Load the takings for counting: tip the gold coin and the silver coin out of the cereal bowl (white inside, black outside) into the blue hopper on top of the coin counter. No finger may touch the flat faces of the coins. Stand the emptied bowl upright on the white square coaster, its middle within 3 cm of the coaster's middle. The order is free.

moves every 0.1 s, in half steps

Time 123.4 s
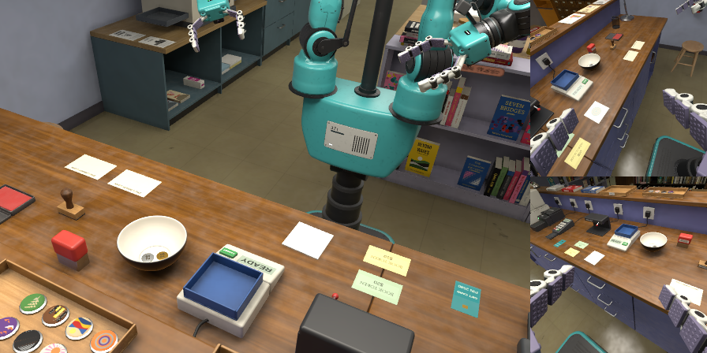C535 R474600548517547414405531498116e559528615 L585589484415552496489489599116e629529589

R501498503 L501498503
L489502500
L470512496499500497500
L438526490495500496500
R502496501 L406538484494500494500
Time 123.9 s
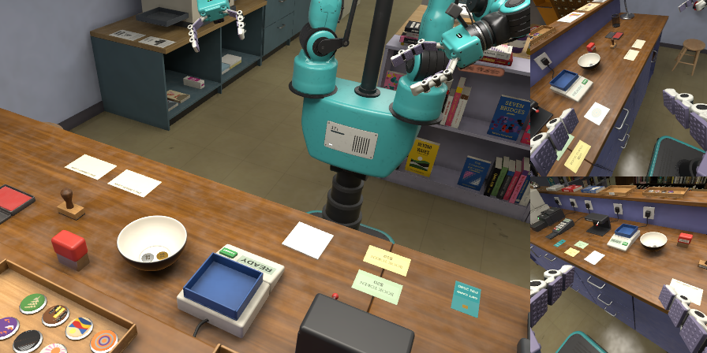C535 R474600549517547414405531499116e558528615 L579592483416554496489491599116e630529588

L384548480490500492500
L372552478491500490500
L368556478489500490500
L366556478488500492493
L366556478488500492500
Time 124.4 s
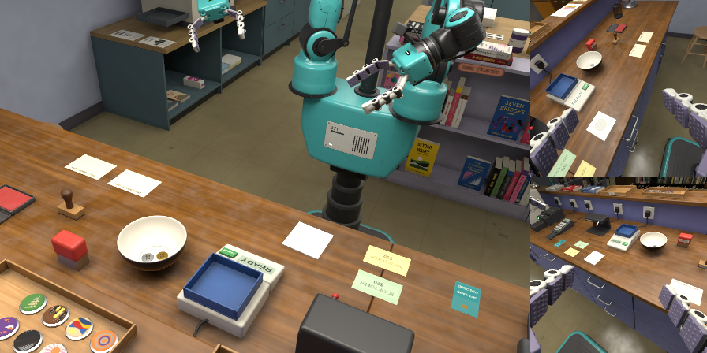C535 R474600548517548414405531499116e559528616 L554603478419559493489498599111e631528579

L368558478489500490487
L368558476489500490500
L368558476489500490490
L366558476489500490500
L366558476487500489489
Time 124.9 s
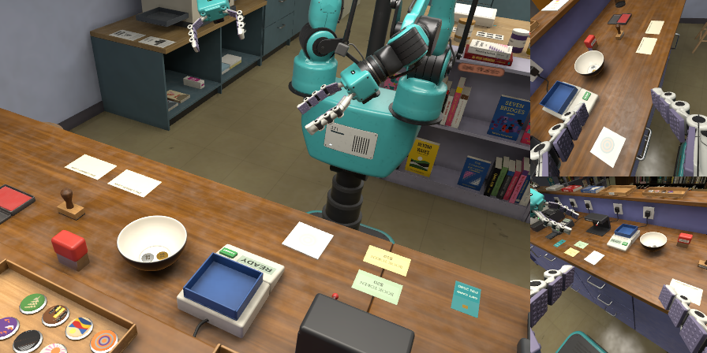C535 R474600548517548414405531499116e559528616 L528615473424564489490505599089e624529563

L366560476487500489500
L369560475487500489487
L369560475486500486500
L369562475486500486487
L370562473484500486500
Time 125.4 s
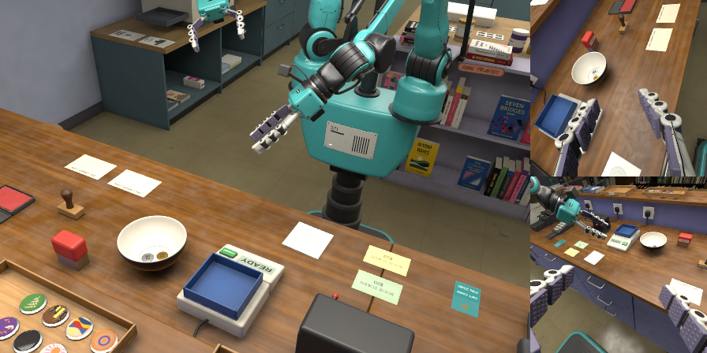C535 R474600548517548414405531499116e559528616 L501628468429569483491515598059e609535549

L372564473484500486491
L372564471483500483500
L373566470483500483500
L375568468480500480500
L378570467478502479500
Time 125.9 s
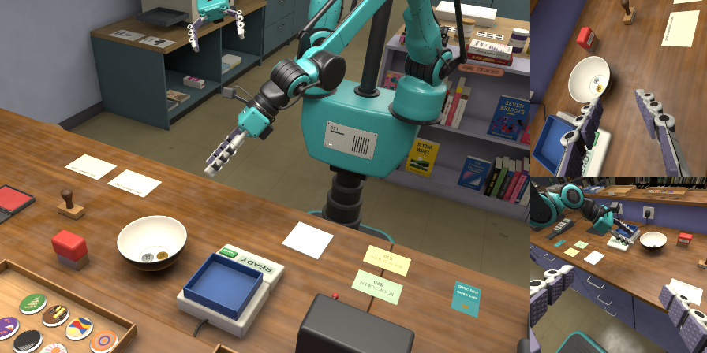C535 R474600548517548414405531499116e559528616 L476641462438574475494527596051e589547539

L386570468476502477500
L397568467475502476500
L419560471475500476500
L445546476478500479500
L469530485482500485500
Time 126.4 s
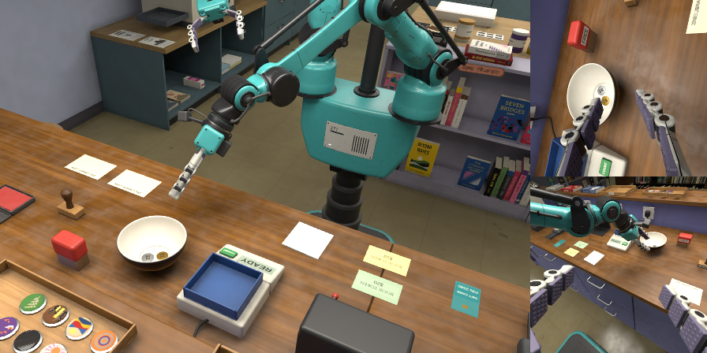C535 R474600548517548414405531499116e559528616 L458654456450579464501542591051e572564534

L486514491
hold
hold
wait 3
L504496501
L506492502
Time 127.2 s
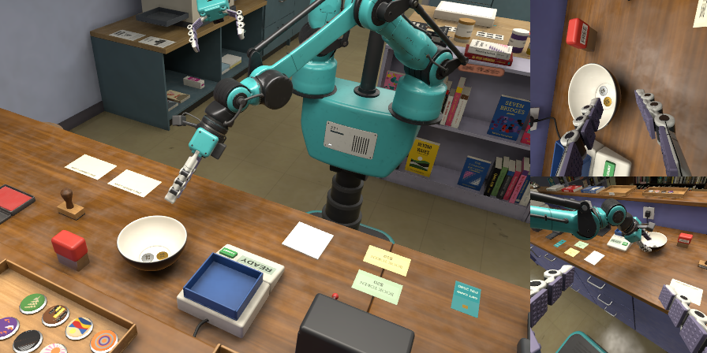C535 R474600548517547414405531498116e559528616 L457656455452579462502545589051e569567534

hold
hold
hold
hold
L496508494
L488522487500500500497
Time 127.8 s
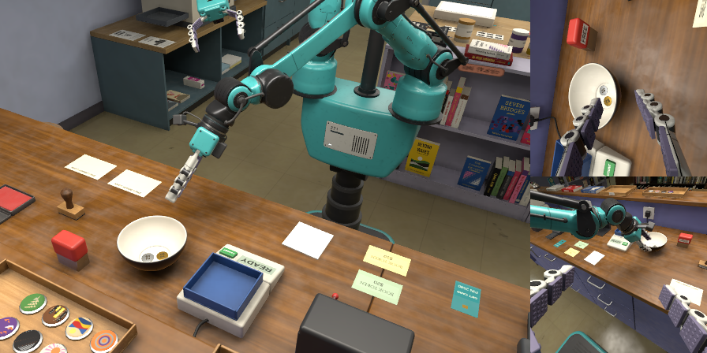C535 R474600548517547414405531498116e559528616 L457655455452579461502545589051e570567534

L476542479
L466558471501498498500
L463566468500498500491
L463564468500498500491
L470554472
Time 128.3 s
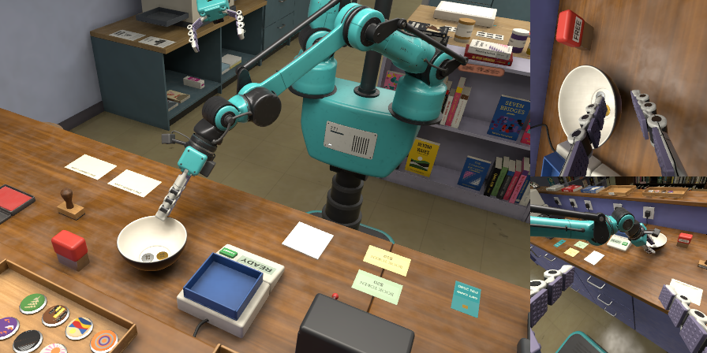C535 R474600548517548414405531499116e559528616 L451666449453579461501544590039e563580530

L474544478
L483532483
L487522489
L494512494
hold
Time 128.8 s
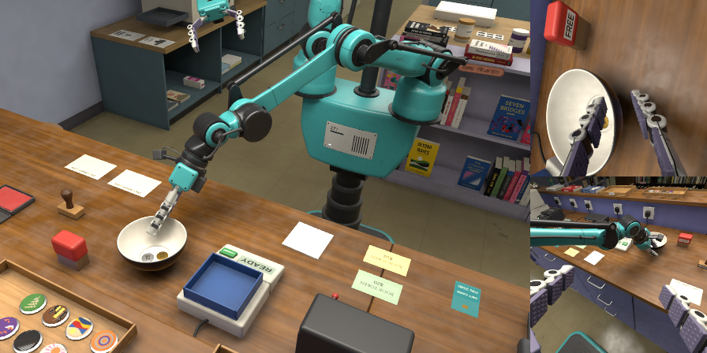C535 R474600548517547414405531499116e559528616 L446674446453579461501544590039e560591528

hold
L502496501500500500462
hold
hold
hold
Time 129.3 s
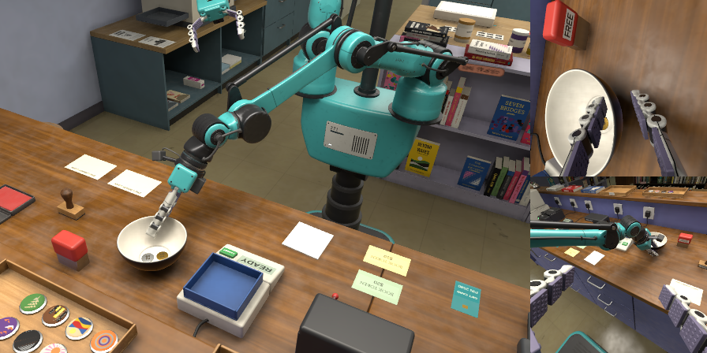C535 R474600548517547414405531498116e559528616 L446674446453579461501544590039e560592527

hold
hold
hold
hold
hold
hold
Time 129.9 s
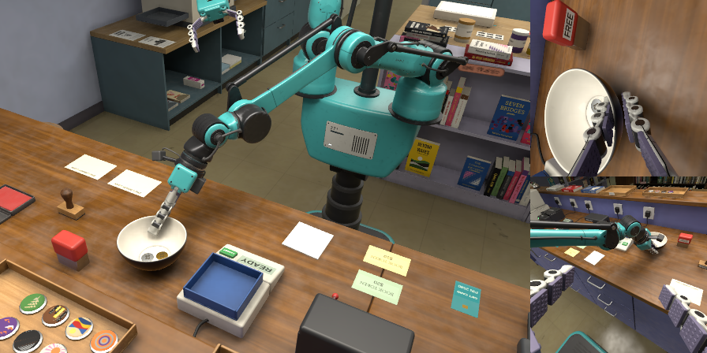C535 R474600548517547414405531498116e559528616 L446674446453579462501544590012e560592527

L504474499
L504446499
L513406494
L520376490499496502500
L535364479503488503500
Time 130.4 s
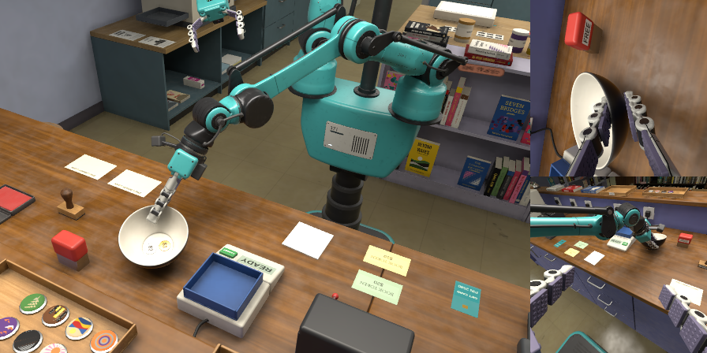C535 R474600548517547414405531498116e559528616 L447661445453580462500543590020e562586528

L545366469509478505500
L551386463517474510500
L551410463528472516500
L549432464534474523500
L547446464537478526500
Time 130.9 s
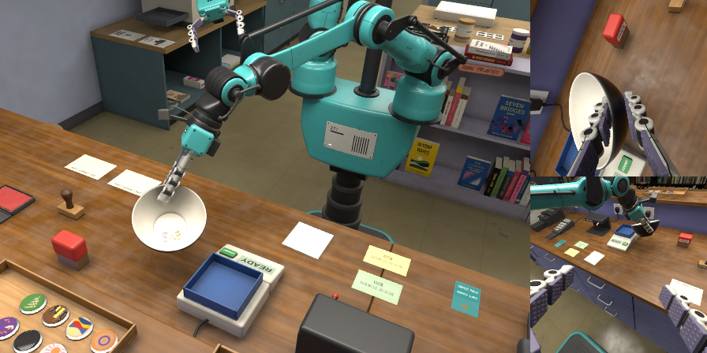C535 R474600548517547414405531498116e559528616 L456642438452581467481527594018e569576526

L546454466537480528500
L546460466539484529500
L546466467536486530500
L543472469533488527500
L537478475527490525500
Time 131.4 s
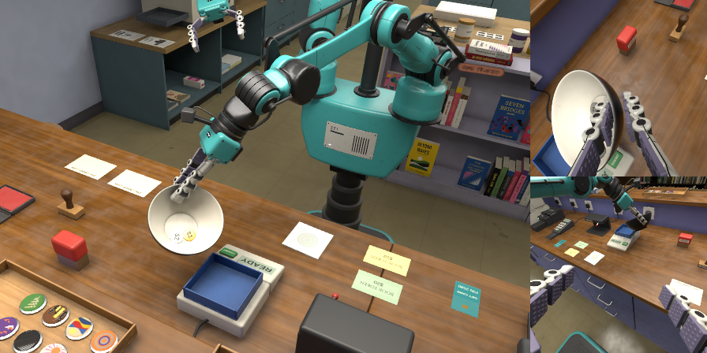C535 R474600548517547414405531498116e559528616 L464636431439577482469498595013e576573520

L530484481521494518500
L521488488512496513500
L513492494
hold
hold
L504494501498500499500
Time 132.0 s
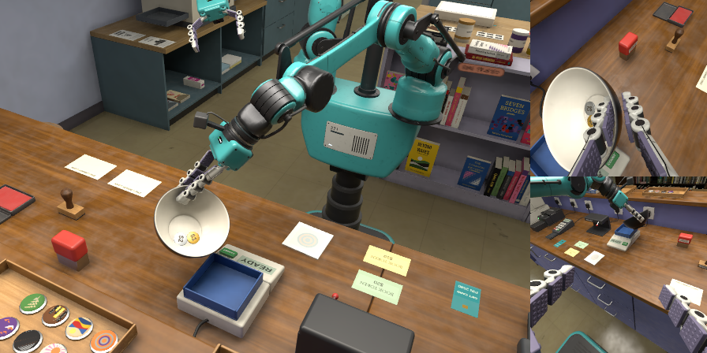C535 R474600548517547414405531498116e559528615 L467635429434574486467488594012e579573517

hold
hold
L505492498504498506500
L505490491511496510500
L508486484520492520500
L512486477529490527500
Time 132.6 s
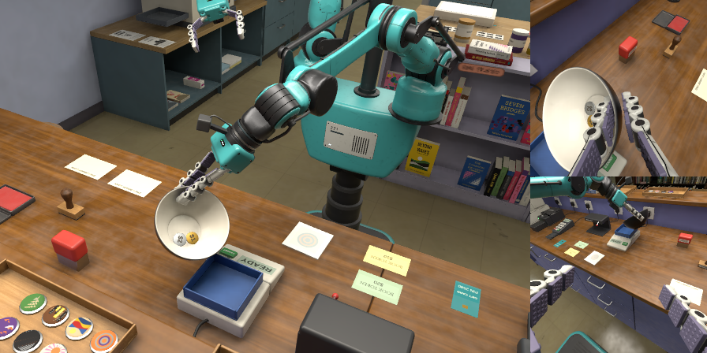C535 R474600548517547414405531498116e559528616 L468634427430571490466480592012e580574516

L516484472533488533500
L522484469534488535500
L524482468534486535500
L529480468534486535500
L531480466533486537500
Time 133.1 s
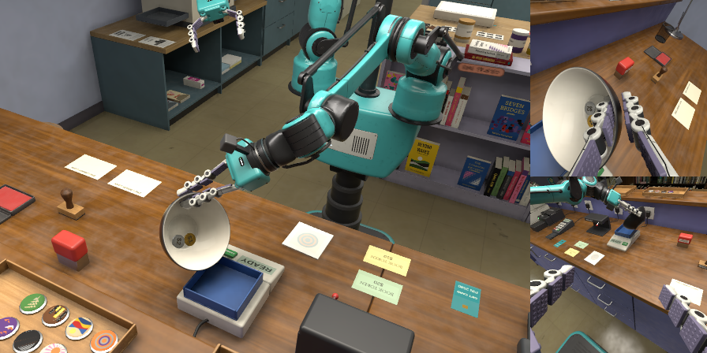C535 R474600548517547414405531498116e559528616 L471632421416554498466451580012e584579510

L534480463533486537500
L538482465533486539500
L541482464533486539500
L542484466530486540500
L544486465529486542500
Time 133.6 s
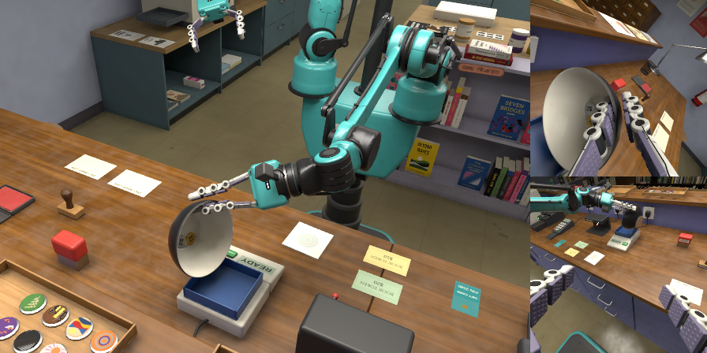C535 R474600548517547414405531498116e559528615 L478630414405530499476427564012e589582505

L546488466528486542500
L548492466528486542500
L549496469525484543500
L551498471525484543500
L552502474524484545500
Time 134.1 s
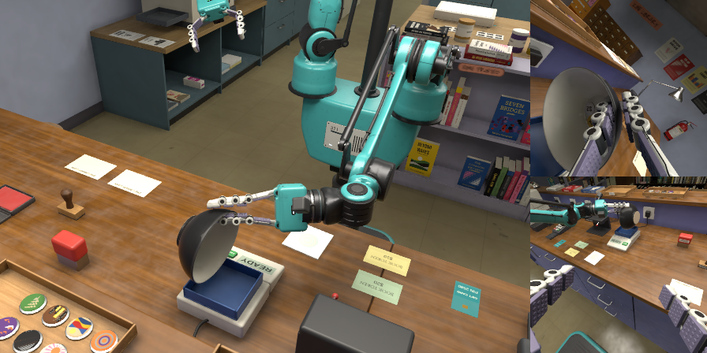C535 R474600548517547414405531498116e559528615 L487629407400502492494412547012e593587500

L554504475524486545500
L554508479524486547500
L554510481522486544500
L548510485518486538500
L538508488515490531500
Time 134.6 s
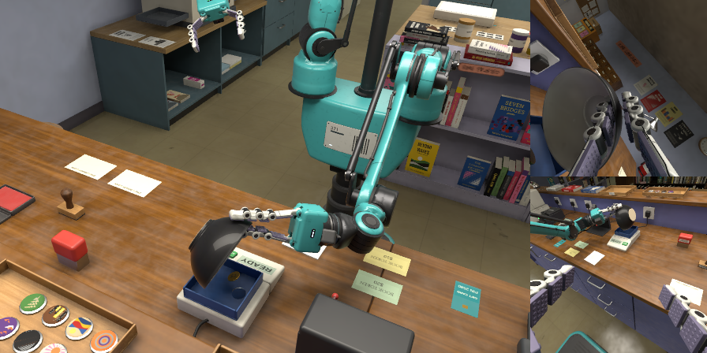C535 R474600548517548414405531498116e559528615 L496632403405476481516407534012e595595497

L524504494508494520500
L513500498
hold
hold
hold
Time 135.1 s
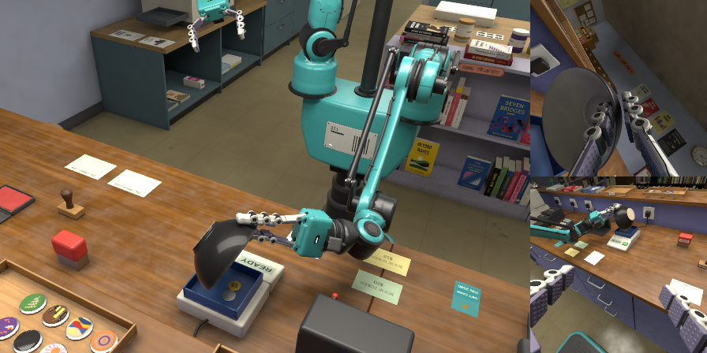C535 R474600548517547414405531498116e559528616 L499633402407471478521408532012e595598496

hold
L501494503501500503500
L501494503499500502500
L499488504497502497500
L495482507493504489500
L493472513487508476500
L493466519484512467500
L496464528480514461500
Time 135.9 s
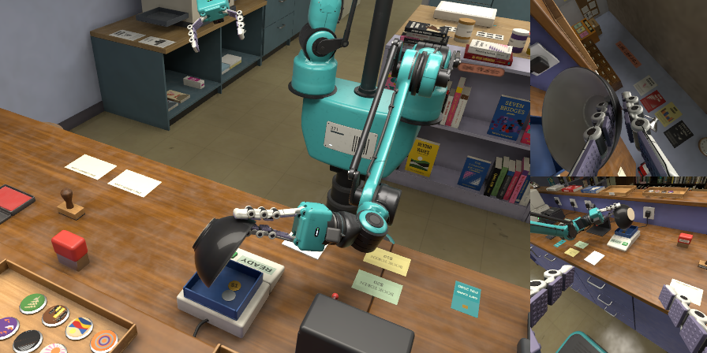C535 R474600548517547414405531498116e559528615 L497630404404480483513408536012e596592497

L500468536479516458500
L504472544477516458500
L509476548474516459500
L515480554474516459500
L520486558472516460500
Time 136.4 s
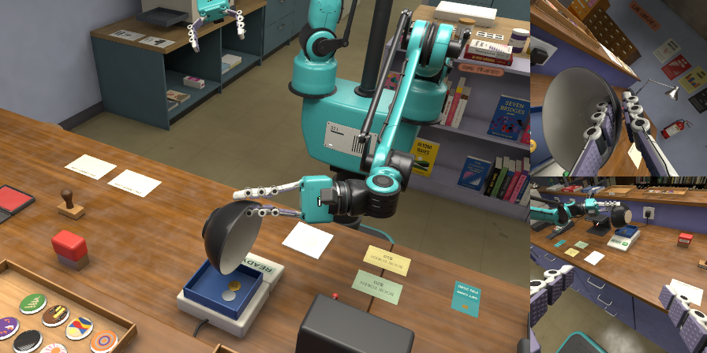C535 R474600548517547414405531498116e559528615 L498626412400508494490414550012e599577503

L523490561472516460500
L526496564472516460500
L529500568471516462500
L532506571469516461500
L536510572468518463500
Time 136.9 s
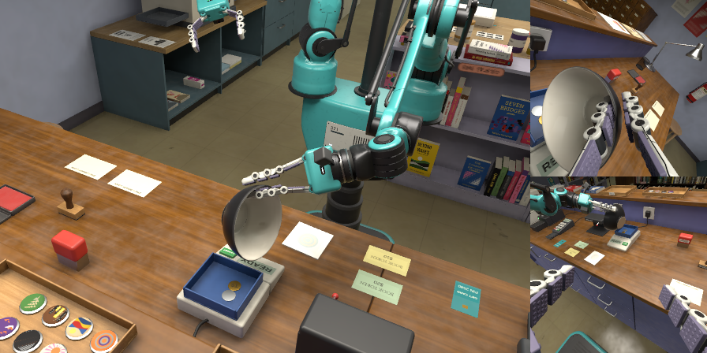C535 R474600548517547414405531498116e559528615 L502626424406534500474430567012e602562512

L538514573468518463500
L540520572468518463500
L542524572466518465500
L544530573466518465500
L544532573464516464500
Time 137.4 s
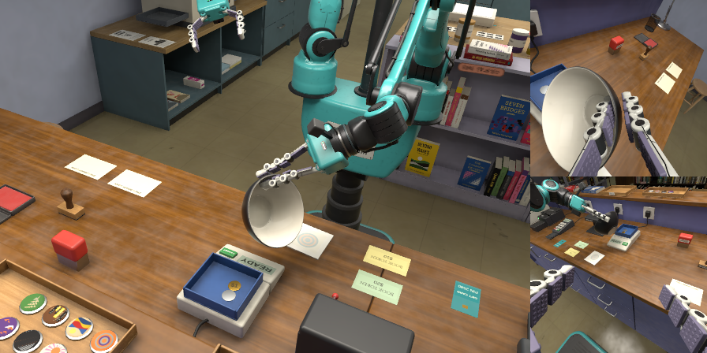C535 R474600548517547414405531498116e559528615 L510631438418557500468454583012e604550523

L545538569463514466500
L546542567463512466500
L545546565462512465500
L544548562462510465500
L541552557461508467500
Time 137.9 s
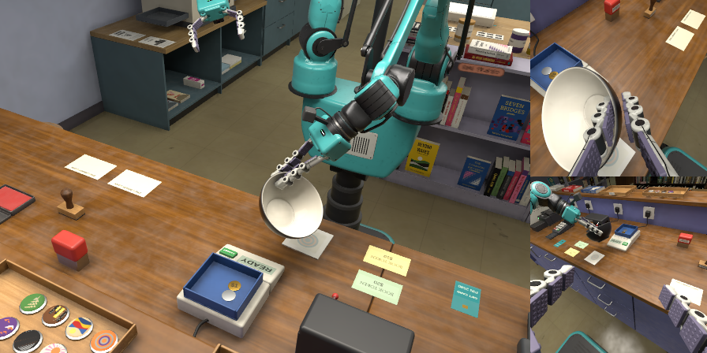C535 R474600548517547414405531498116e559528616 L518640451433574490468484594012e606542534

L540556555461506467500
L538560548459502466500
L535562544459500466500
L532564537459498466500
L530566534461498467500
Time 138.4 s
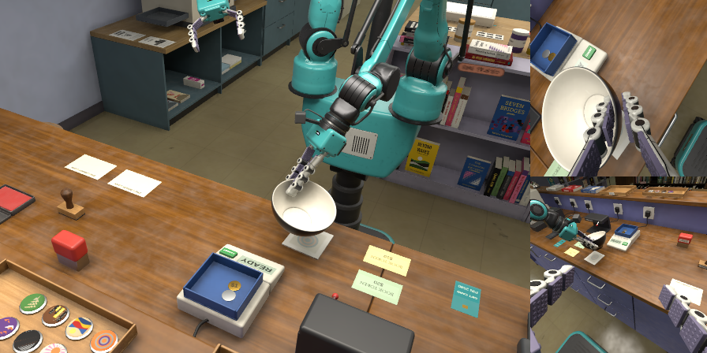C535 R474600548517548414405531499116e559528616 L524652459449581472469514594012e605539542

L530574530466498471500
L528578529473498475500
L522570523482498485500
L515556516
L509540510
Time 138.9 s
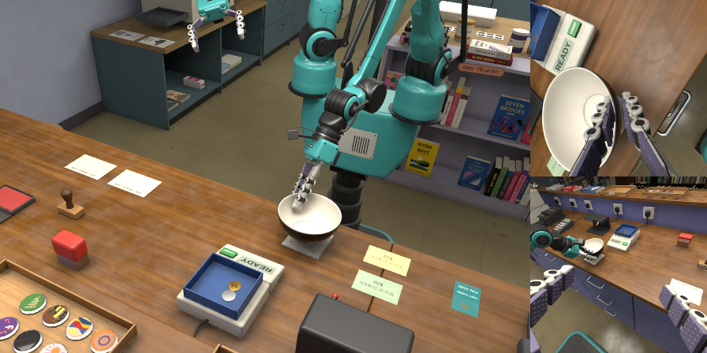C535 R474600548517548414405531499116e559528616 L529668465463581454472537589012e596543540

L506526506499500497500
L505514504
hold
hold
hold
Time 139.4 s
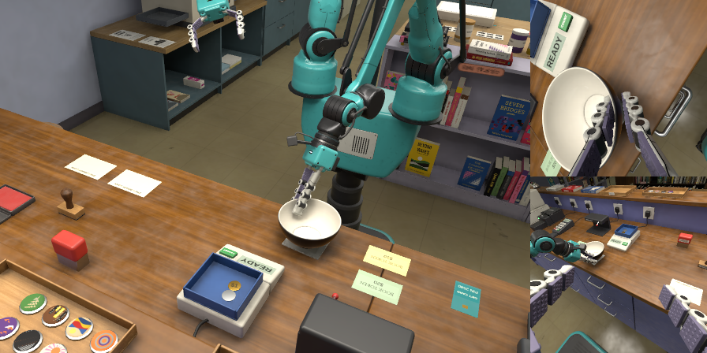C535 R474600548517547414405531498116e559528615 L529672465464581454473538589012e594545538

L502498501500500500526
hold
hold
hold
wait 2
L506494502
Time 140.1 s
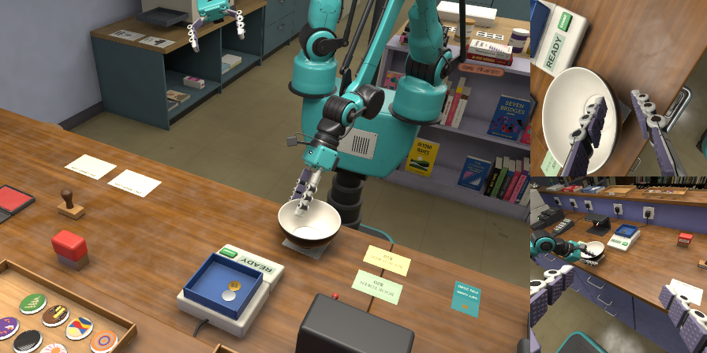C535 R474600548517547414405531498116e559528616 L529672465464581454473538589038e594545537

L509482510
L517464519
L527436533
L535414544
L540398548
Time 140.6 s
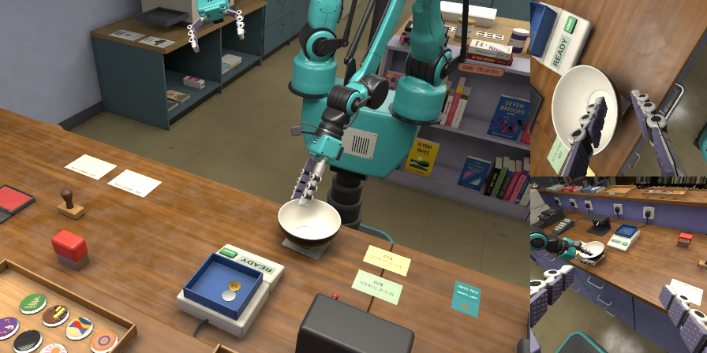C535 R474600548517547414405531498116e559528615 L532664469464582454473538589038e600539544

L542392549500500500510
L537394545
L533402539500500500512
L523418530
L518434521
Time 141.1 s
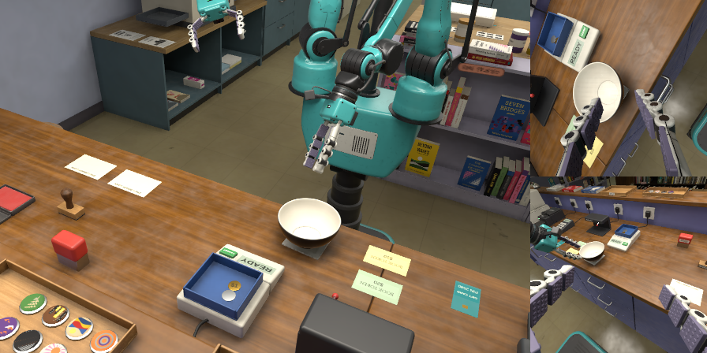C535 R474600548517547414405531498116e559528615 L539645478465582455473538589050e617530562

L511458512
L506476506
hold
hold
hold
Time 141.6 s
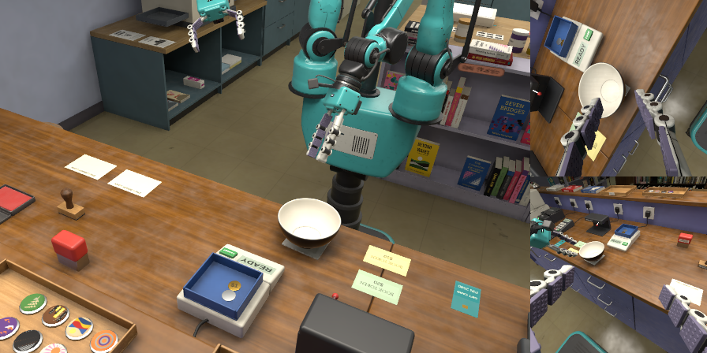C535 R474600548517547414405531498116e559528615 L540640479465582455473538589050e621529566

hold
hold
hold
hold
hold
